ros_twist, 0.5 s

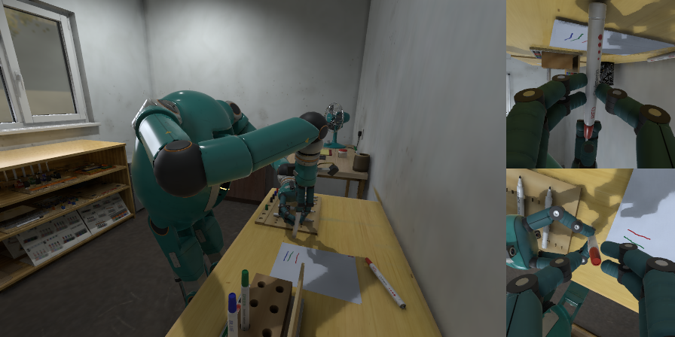R 441 -156 150, -8 31 -95, 32 -89 -32, 20, tips 0 -18 145, 12 19 146, -12 19 146. L 429 -126 79, 31 -88 -35, 94 34 0, 7, tips 0 13 145, 12 -11 146, -12 -11 146. Base. Camera 501 -767 428, -30 91 -28, 95 32 1

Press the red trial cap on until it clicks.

right_twist: {linear: {x: -0.002, y: 0.009, z: -0.036}, angular: {x: 0.04, y: 0.04, z: 0.02}}
right_gripper: {position: 0.028}
right_thumb: {thumb_x: 0.000, thumb_y: -0.009, thumb_z: 0.000}
right_index: {index_x: 0.000, index_y: 0.004, index_z: 0.000}
right_middle: {middle_x: 0.000, middle_y: 0.004, middle_z: 0.000}
left_twist: {linear: {x: 0.000, y: 0.000, z: 0.000}, angular: {x: 0.00, y: 0.00, z: 0.00}}
left_gripper: {position: 0.000}
left_thumb: {thumb_x: 0.000, thumb_y: 0.000, thumb_z: 0.000}
left_index: {index_x: 0.000, index_y: 0.000, index_z: 0.000}
left_middle: {middle_x: 0.000, middle_y: 0.000, middle_z: 0.000}
cmd_vel: {linear: {x: 0.000, y: 0.000}, angular: {z: 0.000}}
